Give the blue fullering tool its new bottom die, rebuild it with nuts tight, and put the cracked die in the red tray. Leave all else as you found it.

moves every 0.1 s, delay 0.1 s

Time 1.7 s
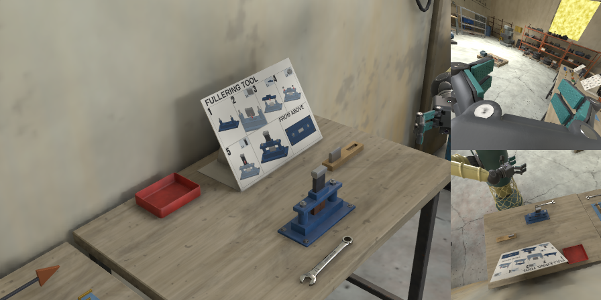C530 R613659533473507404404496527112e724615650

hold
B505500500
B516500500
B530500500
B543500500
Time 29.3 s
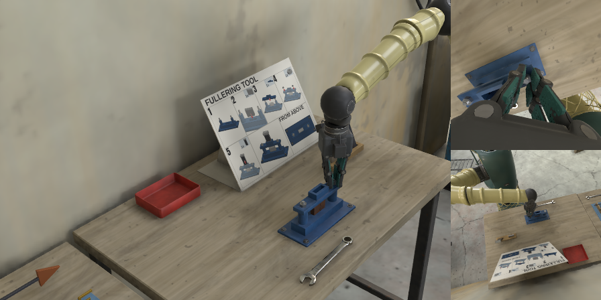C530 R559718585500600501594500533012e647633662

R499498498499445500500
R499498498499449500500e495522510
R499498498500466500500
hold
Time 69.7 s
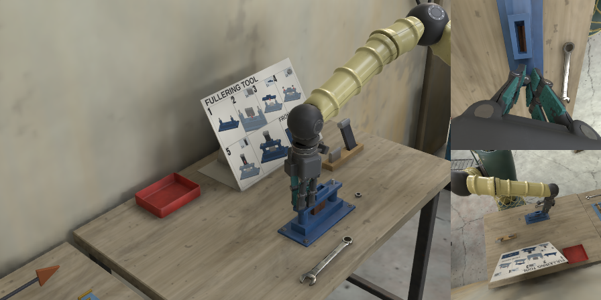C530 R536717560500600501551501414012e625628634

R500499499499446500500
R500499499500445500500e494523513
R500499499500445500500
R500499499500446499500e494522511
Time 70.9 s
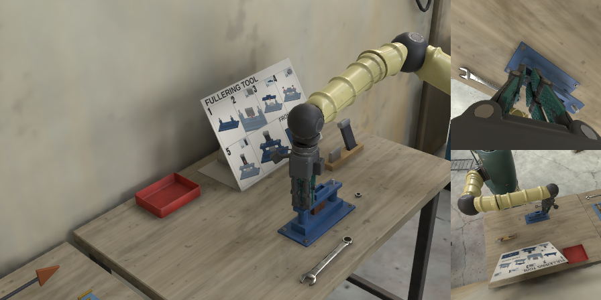C530 R536717561500600501543499590012e619652646

R500500500500500500500
hold
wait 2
R500499499500521500514
R500499499500542500500e503486495
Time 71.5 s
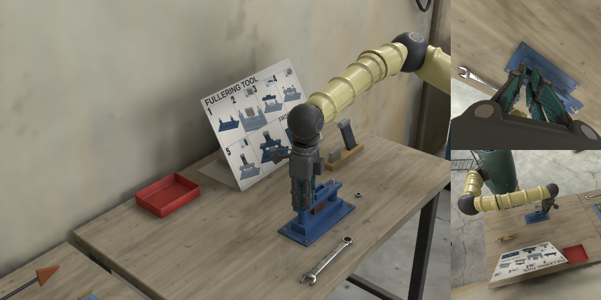C530 R536717561500600501542499591012e619652646

R501499499500550500500
R500499500500552500500e505483494
R500499500500553500500
R500500499500554500500e505482492
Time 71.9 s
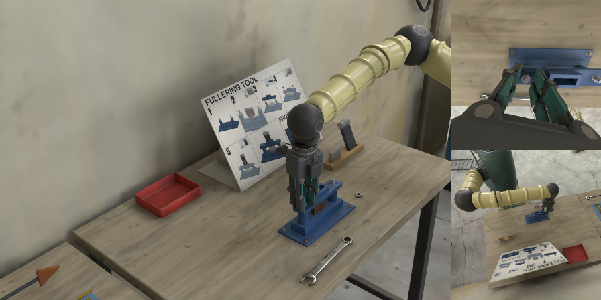C530 R536717560500600501594500534026e621643643

R500499499500554501500
R500500500500555501500e506480490
R501499500500555500500
R501500500499555500500e506479487
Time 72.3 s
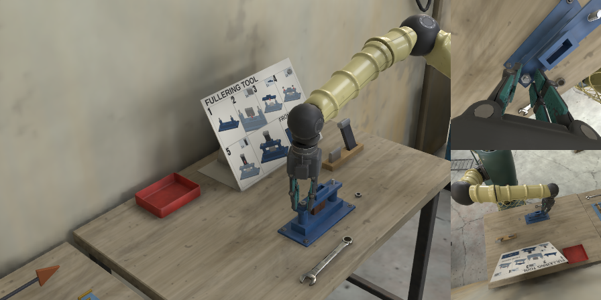C530 R536717560500600501589500454026e623634638

R500499500500554500500
R500500500500554500500e506478484
R500499499500554500500
R500500500500554500500e507477481
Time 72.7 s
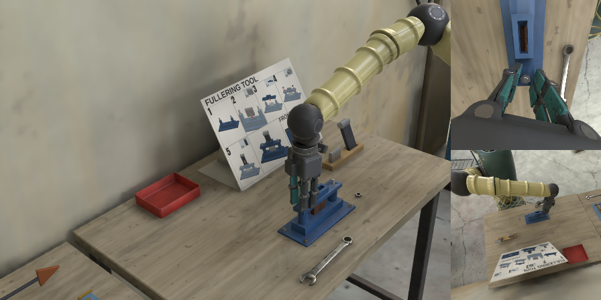C530 R536717560500600500528500404026e626624631

R500499500500555500500
R500500500500555500500e508477477
R500499500500554501500
R500499500500554501500e508477473
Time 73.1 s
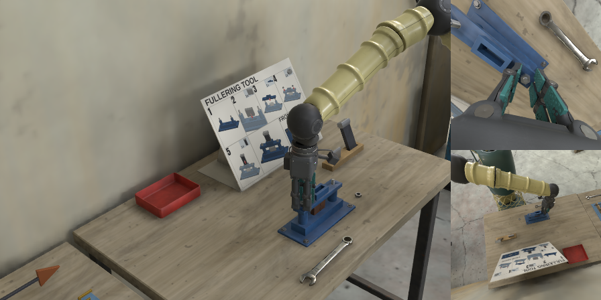C530 R536717560500600500449500414026e629614620

R500499500500554500500
R500500500500555500500e507479468
R500500500500555500500
R501500500500554500500e508482463
